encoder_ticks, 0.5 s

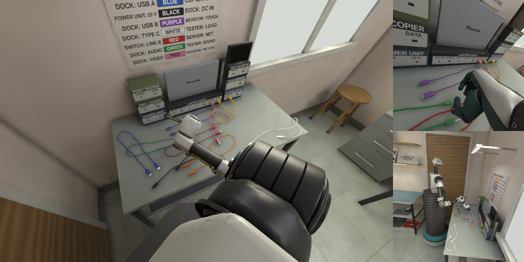R joints -6 26 108 -11 -74 83, 419 -433 870, 29 5 -96, 38 -92 7, 8, tips 17 31 107, 18 64 108, 6 44 74, -10 40 66, -22 39 60. Torso joints 396. Base. Head -50 50. Camera 45 -64 1493, 40 -49 -77, -77 -64 1
1975,2345,3275,1927,1201,2988,8,17,31,107,18,64,108,6,44,74,-10,40,66,-22,39,60,396,0,0,2048,1474,2619

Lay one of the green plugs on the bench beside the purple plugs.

1897,2394,3326,2038,1241,2692,8,17,31,107,18,64,108,6,44,74,-10,40,66,-22,39,60,396,0,0,2048,1476,2618
